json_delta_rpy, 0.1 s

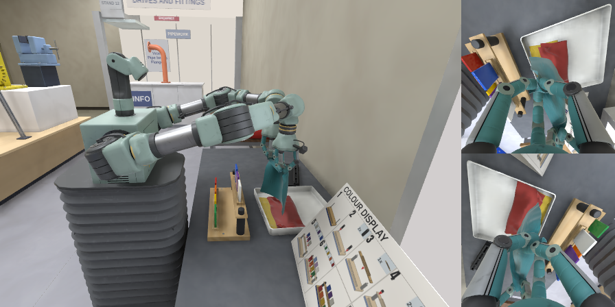R 600 -86 248, 0 0 -100, -99 17 0, 10, tips 0 -7 142, -18 -10 133, -8 7 142. L 593 69 247, 0 0 -100, 97 23 0, 3, tips 0 10 146, 6 -5 144, -9 -5 144. Base. Camera 331 -830 617, 9 93 -37, 100 -9 1

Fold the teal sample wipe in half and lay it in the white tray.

{"right": {"position": {"x": 3.0, "y": -0.4, "z": -6.5}, "rotation": {"roll": 0.0, "pitch": -0.4, "yaw": -0.4}, "grip": 0.00}, "left": {"position": {"x": 3.3, "y": -0.5, "z": -6.8}, "grip": 0.00}}
